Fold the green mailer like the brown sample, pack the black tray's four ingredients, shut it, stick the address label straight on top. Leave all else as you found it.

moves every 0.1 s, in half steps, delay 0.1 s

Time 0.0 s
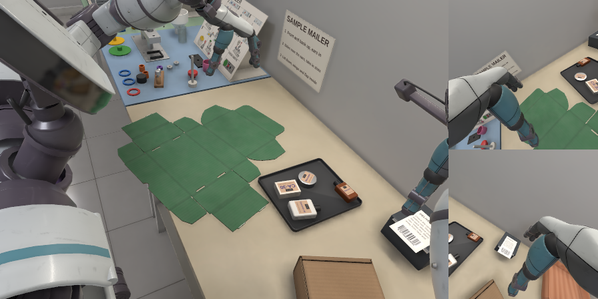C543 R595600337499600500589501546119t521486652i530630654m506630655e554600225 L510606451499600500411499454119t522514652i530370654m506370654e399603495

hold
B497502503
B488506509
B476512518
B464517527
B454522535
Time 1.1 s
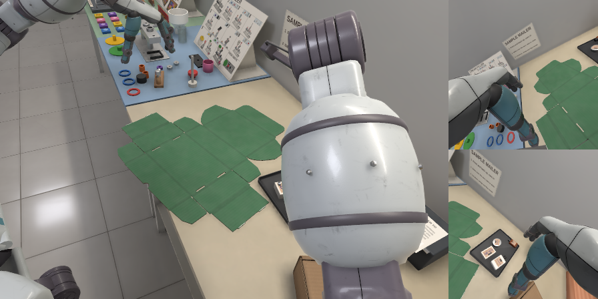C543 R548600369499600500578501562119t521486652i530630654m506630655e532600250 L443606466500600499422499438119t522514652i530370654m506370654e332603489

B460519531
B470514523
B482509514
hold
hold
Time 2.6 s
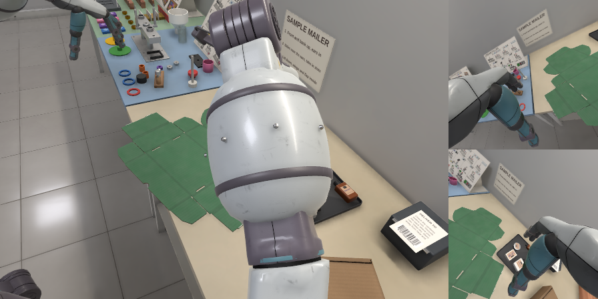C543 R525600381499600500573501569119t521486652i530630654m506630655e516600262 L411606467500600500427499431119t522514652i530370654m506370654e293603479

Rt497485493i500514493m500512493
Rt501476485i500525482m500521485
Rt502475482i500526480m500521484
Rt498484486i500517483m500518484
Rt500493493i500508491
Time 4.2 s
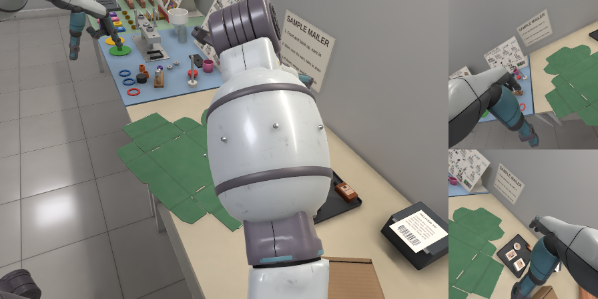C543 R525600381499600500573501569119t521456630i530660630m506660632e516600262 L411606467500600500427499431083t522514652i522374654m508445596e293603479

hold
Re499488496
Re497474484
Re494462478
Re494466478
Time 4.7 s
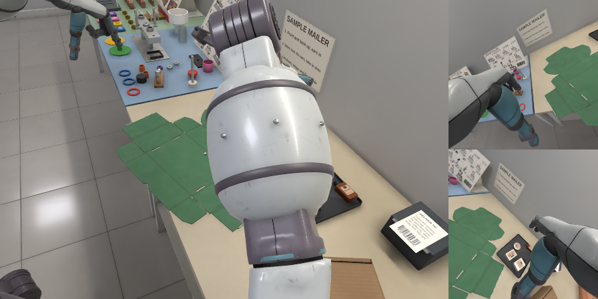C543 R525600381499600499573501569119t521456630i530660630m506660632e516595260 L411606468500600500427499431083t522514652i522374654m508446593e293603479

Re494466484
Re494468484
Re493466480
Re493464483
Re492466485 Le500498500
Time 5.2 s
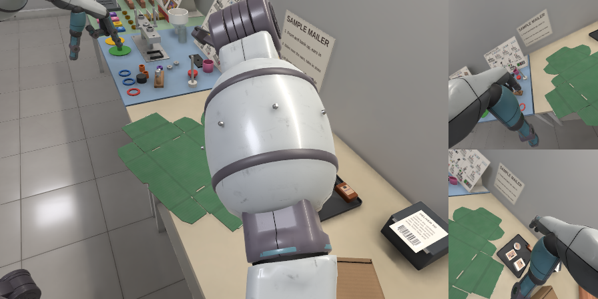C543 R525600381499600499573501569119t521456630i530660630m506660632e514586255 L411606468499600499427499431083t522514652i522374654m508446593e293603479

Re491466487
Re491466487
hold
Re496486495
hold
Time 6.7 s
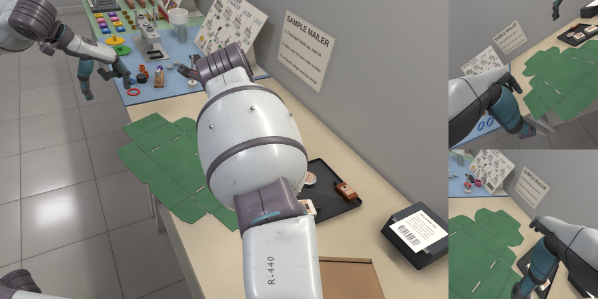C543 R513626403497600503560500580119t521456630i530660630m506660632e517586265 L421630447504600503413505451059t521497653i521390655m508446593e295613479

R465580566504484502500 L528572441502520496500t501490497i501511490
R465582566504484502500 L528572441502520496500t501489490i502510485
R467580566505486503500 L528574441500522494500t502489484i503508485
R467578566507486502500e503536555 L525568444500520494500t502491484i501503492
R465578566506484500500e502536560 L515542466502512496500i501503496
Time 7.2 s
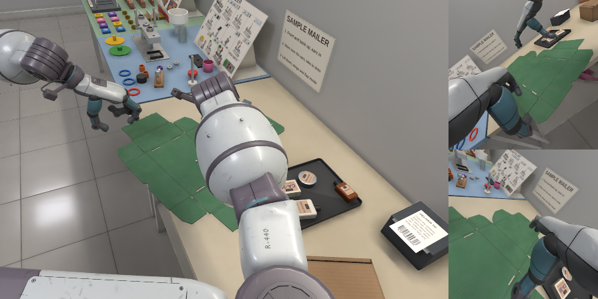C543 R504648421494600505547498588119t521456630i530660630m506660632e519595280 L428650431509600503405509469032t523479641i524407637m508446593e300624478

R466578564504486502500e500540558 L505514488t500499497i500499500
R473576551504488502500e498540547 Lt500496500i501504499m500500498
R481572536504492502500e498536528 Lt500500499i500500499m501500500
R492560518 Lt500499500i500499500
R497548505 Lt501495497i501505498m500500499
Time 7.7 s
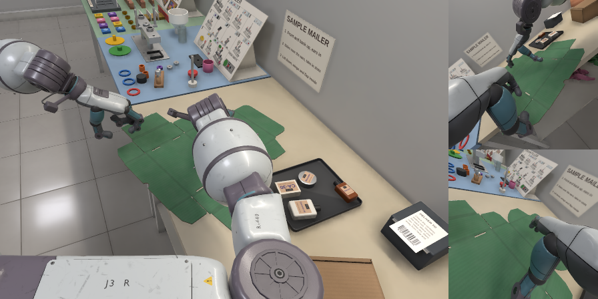C543 R496669434492599507538497593119t521456630i530660630m506660632e519605293 L430654428510599503404511473027t524475634i525409635m509446592e302628477

R500526500 Lt500500499i500501500m499500500
Lt500499499i500503499
Lt500502501i500498501m500500501
hold
hold
R502502499502500499500 L509510489
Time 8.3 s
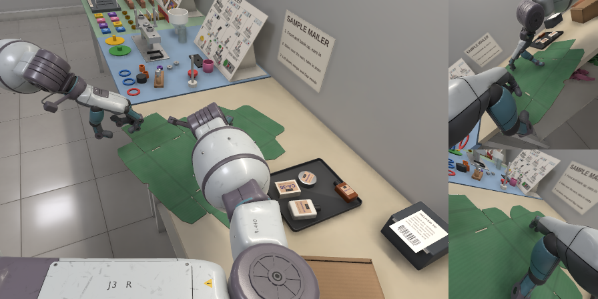C543 R496673434492599508538496593119t521456630i530660630m506660632e518609294 L430654428510599503404511473025t524474634i525410635m508446593e302628477

R500504503504500499500 L520518477e534514502
R493504514504500499500 L523522472
R487502525 L522522473
R482504531 L511516485
R482504534
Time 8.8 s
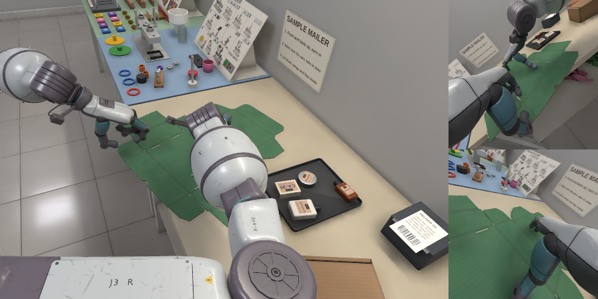C543 R495673438493599510538494592119t521455630i530660630m506660632e518610296 L435659422510599503404510473026t524474634i525410635m508446593e310633478

R482502534 L500498500
R481502533e496498532
R482502531
R484502530
R490508519500500500500
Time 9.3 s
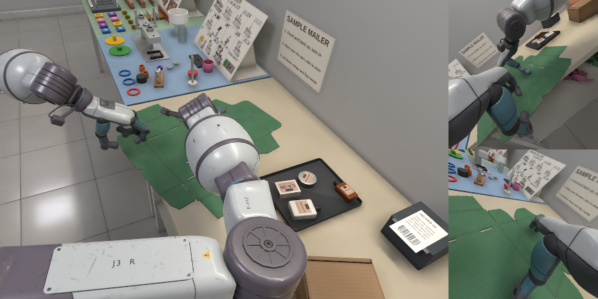C543 R490673447492599509538494593119t521455630i530660630m506660632e517610306 L435659422510599503404511473026t524474634i525410635m508446593e311633477

R497510508497500500500
R501510502t501501501
hold
R502506499503500500500
hold
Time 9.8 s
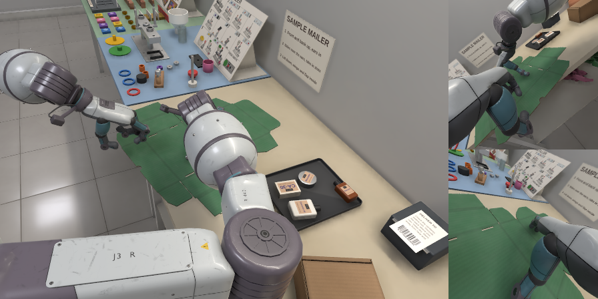C543 R489674448492599506537497593119t521455629i530660630m506660632e516610310 L435659422510599503404511473026t524474634i525410635m508446593e311633477

R500504500
R500506500t501502501 L500504503500502500500
R500516500 L499526517500510500500
R500526500t501502502 L495548528500516500500
R500526500 L497552524500512500500
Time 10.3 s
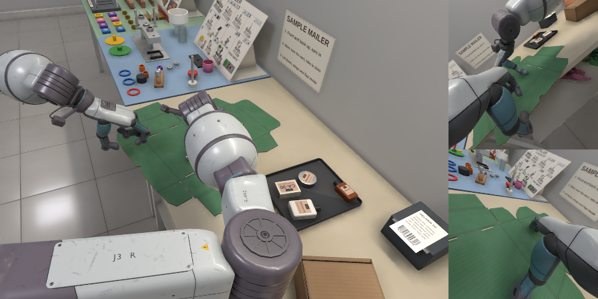C543 R489675448491599506537498593119t522455629i530660630m505660631e516610310 L434662424510599503403511477026t524474634i525410635m508446593e308633477

L502548514
L505538506
Rt501503502m501499501 L504526505
L503514503
hold
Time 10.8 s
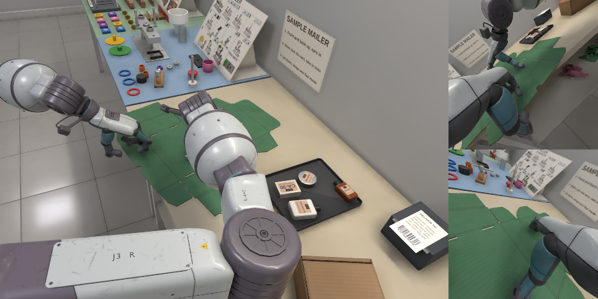C543 R489675448491599506537498593119t522455629i530660630m505661631e516610310 L434672426510599502402511481026t524474634i525410635m508446593e302636475

hold
hold
Rt501503503m501499502
Rt501504503
hold
Rm501498502
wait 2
L503502503
L504504505
hold
Rt501505504
hold
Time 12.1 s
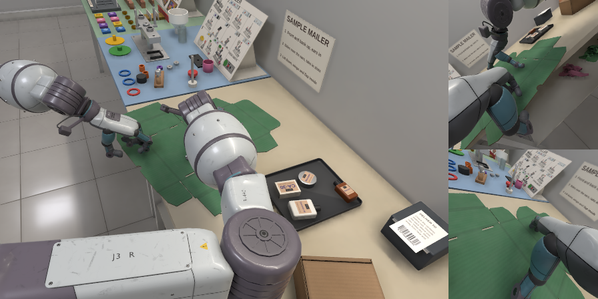C543 R489675448491599506537498593119t521455629i530660630m506661631e516610310 L434672426511599503402511481026t524474634i525410635m508446593e302637475

hold
L505504506
L511506509
Rm501497502 L515504511
Rt501506504 L515498514
L512488511e508486506
L511476509t499499499i499500500
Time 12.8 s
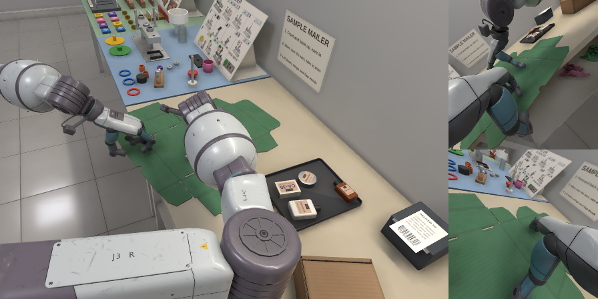C543 R489675448491599506537498593119t521455629i530660630m506661631e516610310 L437672428510599502402511481027t525475634i525410635m508446593e304636475

Rt501506505 L512464511
L517456517t498497498
L528448523498500501500t499499499
L540444534
L554454543
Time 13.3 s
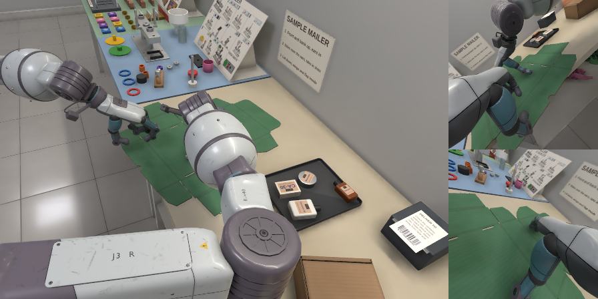C543 R489675448491599506537498593119t522455629i530660630m506661631e516610310 L441662432510599502402511481025t524474633i525410635m508446593e308632477

Rt500507505 L562474552e546488510
L565500552e542498506
L559524549
Rm501496502 L550542542
L539552532
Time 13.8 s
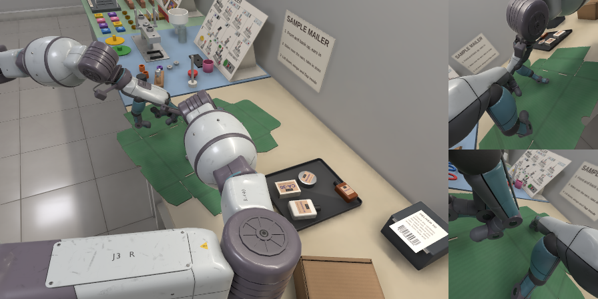C543 R489675448491599506537498593119t521455629i530660630m506661631e516610310 L456657444510600502402510481025t524474633i525410635m508446593e320631479

L527550522
L516540515
Rt501507506m501496503 L508524506
L500506500
Rt501508506 L491478492
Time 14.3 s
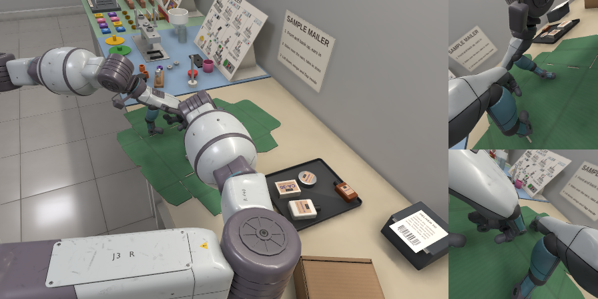C543 R489675448491599506537498593119t521455629i530660630m506661631e516610310 L463667449510599502402510481025t524474633i525410635m508446593e323636478

L481454485e491474508
L469448474e484470509
L460456469e477476507
L455472467e471484504
L456486464
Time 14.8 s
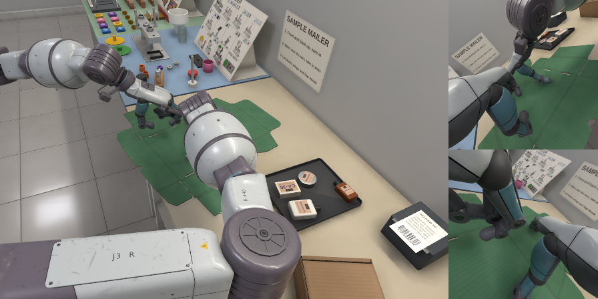C543 R489675448491599506537498593119t521455629i530660630m506661631e516610310 L456657444511599503403511481025t524474633i525410635m508446593e319631479

L461500468
L468506472
Rt501508506m501495503 L472486480
L476464481
Rt501509506 L487470488
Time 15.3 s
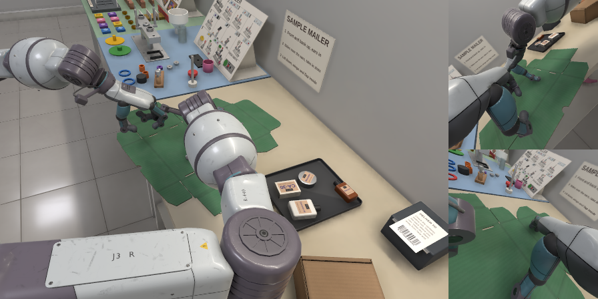C543 R489675448491599506537498593119t521455629i530660630m506661631e516610310 L445654435511599502403511481025t524474633i525410635m508446593e313629479

hold
hold
Rt501508506
hold
hold
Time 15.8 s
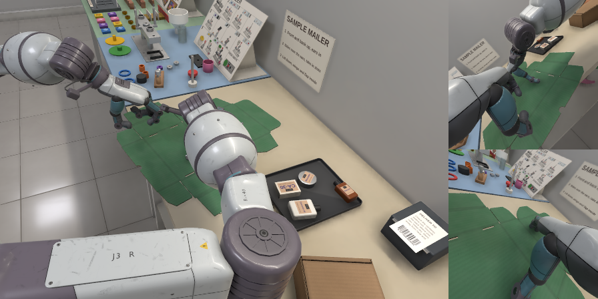C543 R489675448491599505537498593119t521456630i530660630m506661631e516610310 L443650433510599502402511481025t524474633i525410635m508446593e313628479

R500528500m501494503 L473520481
L449540463e455506491
L455560467e454514490
L476576481
L492578494
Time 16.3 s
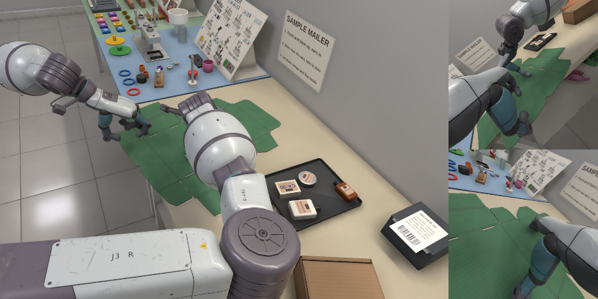C543 R489675448491599506537498593119t521455630i530660630m506660631e516610310 L435659427511599503403511481025t524474633i525410635m508446593e306629478

R502528499 L501566502
L504544505
L504528505
L503514503
Rm500495504
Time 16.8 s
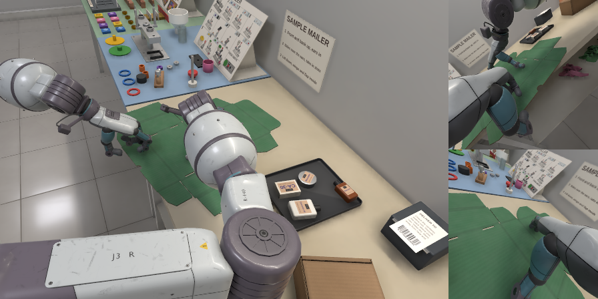C543 R489675448491599506537498593119t522455630i530660630m506660631e516610310 L434672427510599502402510481025t524474633i525410635m508446593e302636475

hold
Rt501509507
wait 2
Rt500509507 L508506506
Rm500496503 L514506509
L515504511
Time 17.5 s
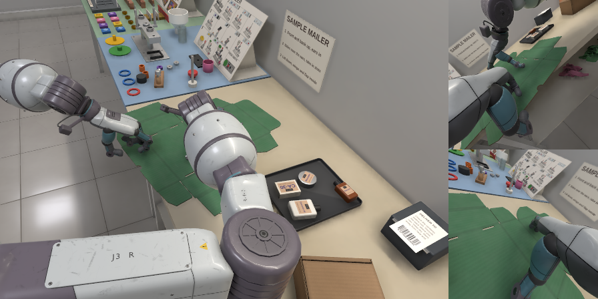C543 R489675448492599506537498593119t522455630i530660630m506660632e516610310 L435672427510599502402511481025t524474633i525410635m508446593e302636475

Rm500496502 L513500512
L512488511
Rt500510507 L511476509
L511466509e511478509
L516458512
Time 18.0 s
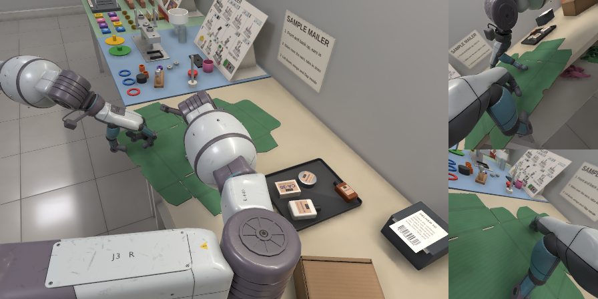C543 R489675448491599506537498593119t521455630i530660630m506660631e516610310 L438668429510599502402511481025t524474633i525410635m508446593e305636476

L528450523
L540446534
L554454543500502500500
L563474551
Rt501509507 L565502552e544500504
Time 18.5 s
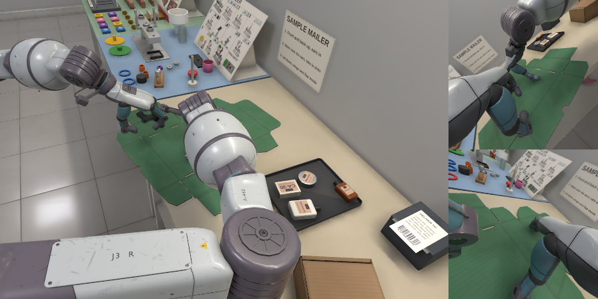C543 R489675448491599506537498593119t521456630i530660630m506660631e516610310 L450655439510599502402510482025t524474633i525410635m508446593e316630479

L560524551e535508501
L551542543e526518496
L540552534e519522494
L527550522
L515542514
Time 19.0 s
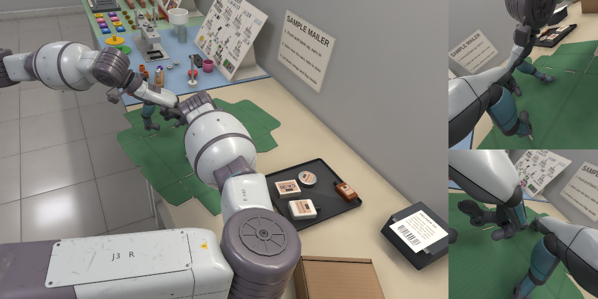C543 R489675448491599506537498593119t522455630i530660630m506660631e516610310 L461663448510600502402510482025t524474633i525410635m508446593e322633479

L509526508
Rm499496503 L501508502
L492478494
L481454485
L468448475
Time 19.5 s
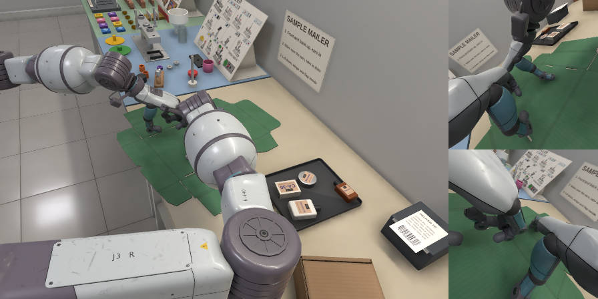C543 R489675448491599506537498593119t522455630i530660630m505660631e516610310 L460662447511599502402511481025t524474633i525410635m508446593e322634478

L460456469
L457472466e473478505
Rm500496502 L457488466
L461500470
L468506472
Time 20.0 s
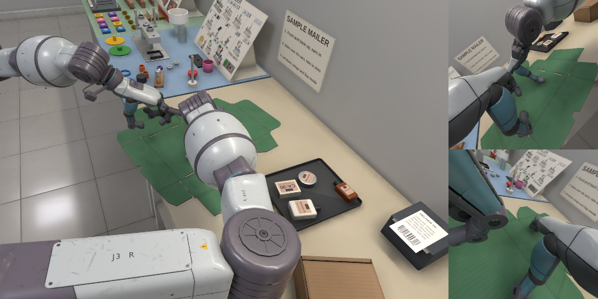C543 R489675448491599506537498593119t522455630i530660630m505660631e516610310 L449654439511599503402511481025t524474633i525410635m508446593e316630479

Rt500509507 L472486477
L476464481
L486472491
Rm501496503
L503504503
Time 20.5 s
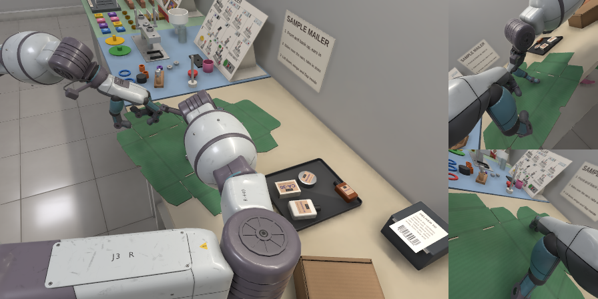C543 R489675448491599505537498593119t521455630i530660630m506660631e516610310 L443649433511599503402511481025t524474633i525410635m508446593e312627479

hold
L499504498
Rm500496503 L476522481
L453544464e455508491
L457566466e457518487
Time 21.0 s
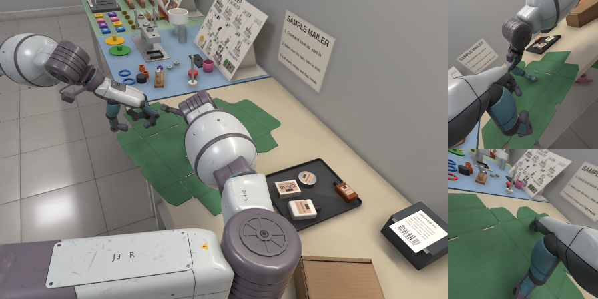C543 R489675448491599506537498593119t522455630i530660630m506660631e516610310 L439652430510599502402511481025t524474633i525410635m508446593e310628479

L476578481e466528485
L493578492e475532487
L501566502e485526489
L504548505e492518494
L504530505
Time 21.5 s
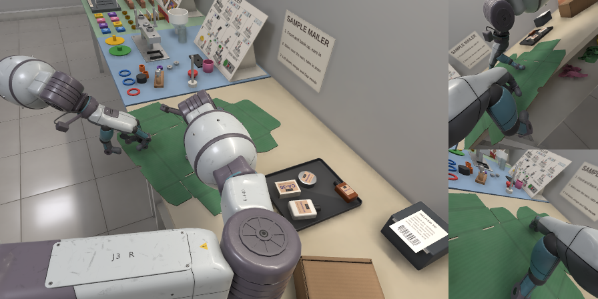C543 R489675448491599506537498593119t521455630i530660630m506660632e516610310 L434671426510599502402511481025t524474633i525410635m508446593e302634476

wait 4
L503504503
Rm500496502
hold
hold
L509506508
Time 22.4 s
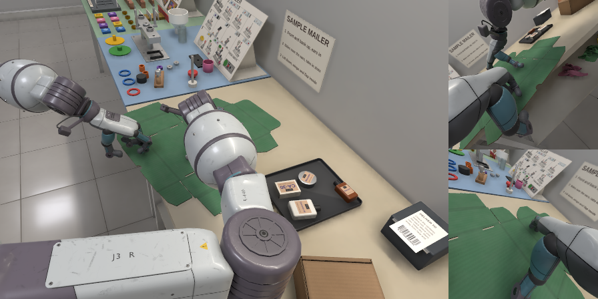C543 R489675448491599506537498593119t521455630i530660630m506660631e516610310 L434673426510599502402511481025t524474633i525410635m508446593e301636475

L518510514
L519508515
L516502512
L514490509
L514476509i500499500
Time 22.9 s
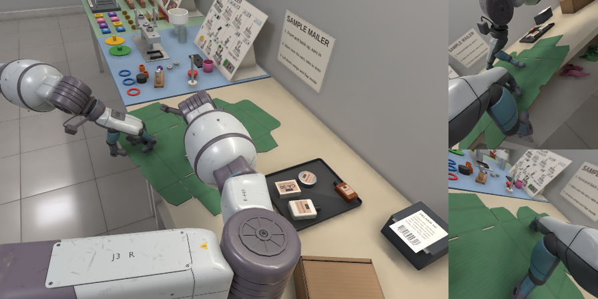C543 R489675448491599505537498593119t521455630i530660630m506660631e516610310 L437673429510599502402510482026t524475633i525410635m508446593e303637475

Rm500496503 L516464512
L520456517t499497499
Rt501509507 L531446526e529474512
L544440536t499495498e542472514
Rm502496503 L559450546t498495497e550480512
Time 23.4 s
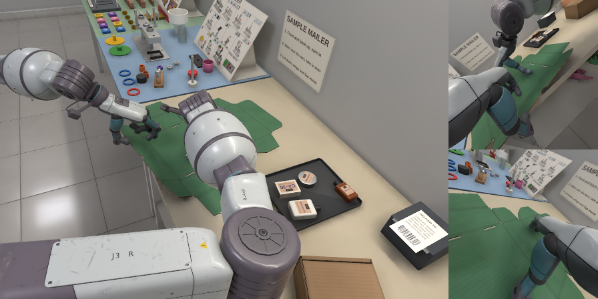C543 R489675448491599505537498593119t520457631i530660630m504661631e516610311 L442662433510599502402511481029t525477635i525409635m508446593e308633477

L569472554t498494497e552492508
Rm502495503 L570502556e548504503
Rt502507505m502495503 L565526552e540512500
Rm502495503 L554542543
Rt502506505 L542550535t499498500
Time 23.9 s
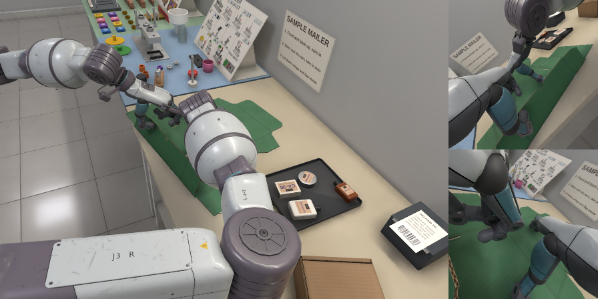C543 R489675448491599505537498593119t521457631i530660630m505661631e516610311 L458659445510600502402510482024t524472632i525409635m508446593e320631479

L530552525
Rm502495503 L517546517t499500501
L511536509t499500502
Rt503504504 L507528508t499502505
Rt504504503 L497504500t499503506
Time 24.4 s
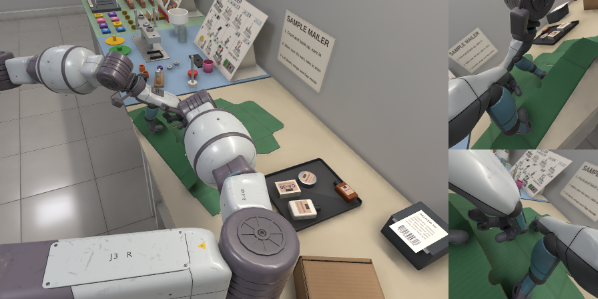C543 R489674448491599505537498593119t520458631i530660630m506660632e516610311 L462665449510599503402511481022t524470628i525409635m508446593e324635478

Rt504503503 L485480489t499504507
Rt504503503 L470466475t499506505e478478506
Rm500498501 L458458467t499505503
L454468466t500503501
Rm499499501 L456484464
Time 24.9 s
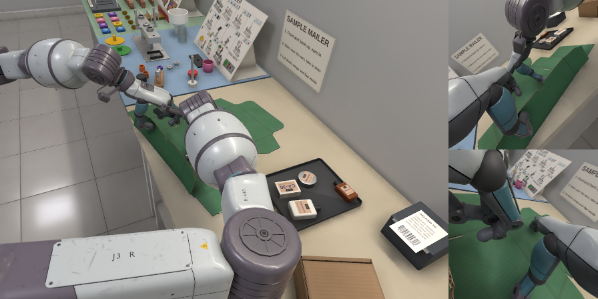C543 R489675448491599506537498593119t521456630i530660630m507658632e516610310 L455657443511599503402511481028t523476636i525409635m508446593e320631479

Rt503504503m499500501 L460500469t501500499
L466504474t501498498
Rt503503503m499501501 L472484477t501498498
L476464481
Rm499501501 L487472488e497480505
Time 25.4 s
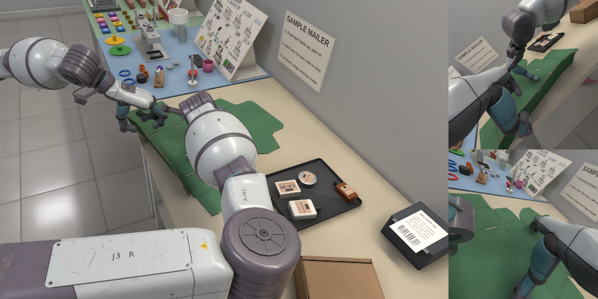C543 R489675448491599506536498593119t521456630i530660630m506659632e516610310 L445653435511599503402511481027t524475634i525409635m508446593e313630479

Rm499501501 L497492497
hold
Rm499501501
L500502503500502500500
L486502512504512499500
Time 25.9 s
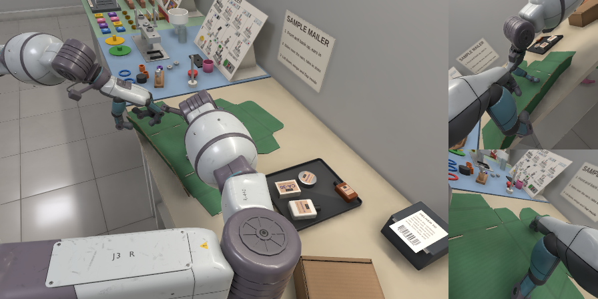C543 R489675449491599506536498593119t521456630i530660630m506661632e516610310 L444651434511599502402511482026t524474634i525409635m508446593e312627479

L473504521510526499500
Rt503503503 L464504526513532499500
L464504526511532498500
L466504525511532498500
L466506525513532499500
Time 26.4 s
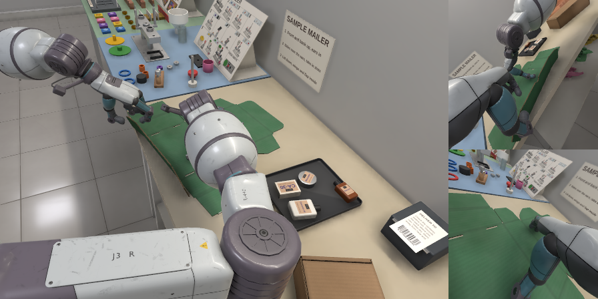C543 R489675449491599506536498593119t521456630i530660630m506661632e516610310 L436651440514599510401513508026t524474634i525409635m508446593e299623478

L464504526513532499500
Rm499499501 L464504526511532498500
L464504526511532498500
L464506526513532499500e451472487
Rm500499501 L466506525513532499500
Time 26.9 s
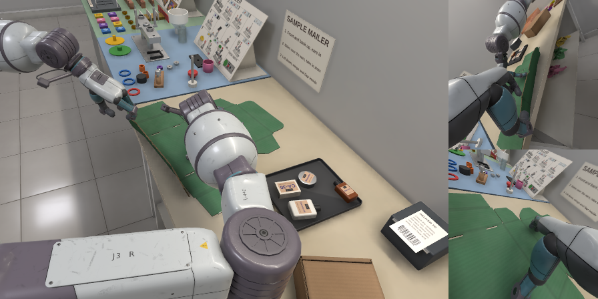C543 R489675449491599506536498593119t521455630i530660630m506661631e516610310 L425651446520597517409512539026t524474634i525409635m508446593e284617474

L466504525513532499500
L467506526511530498500
Rm500498501 L469514525511528498500
L482538519508520501500
Rm499498501 L498564513
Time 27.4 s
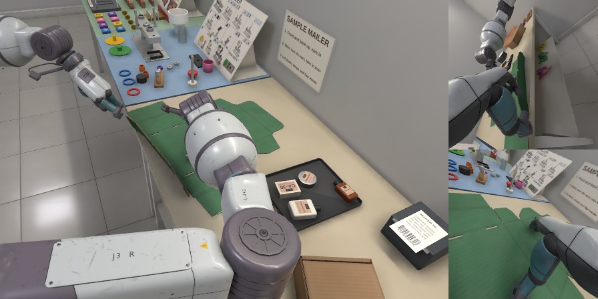C543 R489675448491599505536498593119t522455630i530660630m506661631e516610310 L416655453528594522424508565026t524474634i525409635m508446593e272612470

L508580509
L513580512500502500500
Rt501504504 L529554530500506500500
Rt501505504m499499502 L542526548500508500500e543522516
L537508548500512500500e540512515
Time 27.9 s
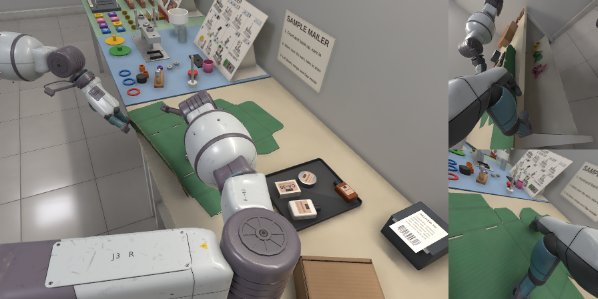C543 R489675448491599505536498593119t522455629i530660630m506660631e516610310 L421671458529594521426508567026t524474634i525409635m508446593e275618470

L524502540501516502500
Rt501505504 L527500540501520502500
L541500547498524501500
Rt501505504m499498502 L554502556494520508500
L561502558489514515500
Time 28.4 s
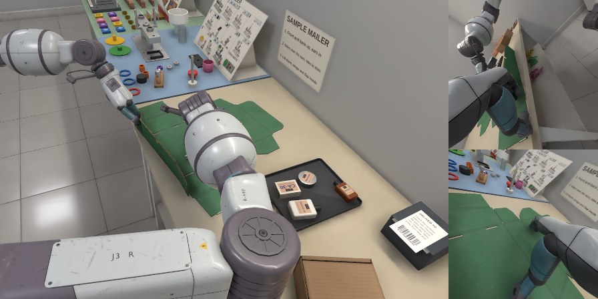C543 R489675448491599506537498593119t522455629i530660630m506661631e516610310 L430671469531594514440508580026t524474634i525409635m508446593e287623475

L550500536489502518500m500499500
L533498511487490519500e556496512
L524498500487484519500
Rt500506505 L521500497487486519500
L519502489486486518500m500501500
